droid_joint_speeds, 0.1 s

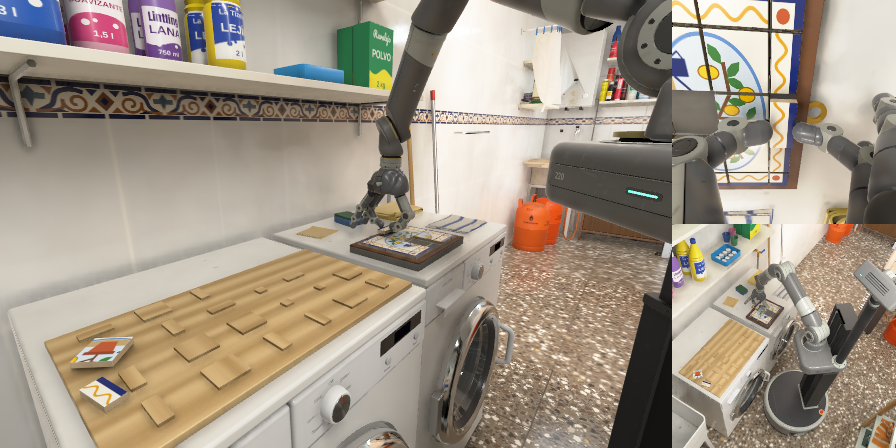R joints 61 54 -7 88 0 43 -46, 323 -562 48, 3 -2 -100, 78 -63 4, 19, tips 0 -23 158, 30 100 175, 0 19 160, -30 100 175. Torso joints 876. Base. Camera 425 401 324, 5 -96 -27, -100 -4 -1

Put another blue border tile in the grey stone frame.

[0.00, 0.01, 0.00, -0.01, 0.00, 0.00, 0.00, 0.97, 0.000, 0.000, 0.000, 0.000, 0.000, 0.000, 0.000, 0.000, 0.000, 0.000, 0.000, 0.000, 0.000, 0.000, 0.000, 0.00]
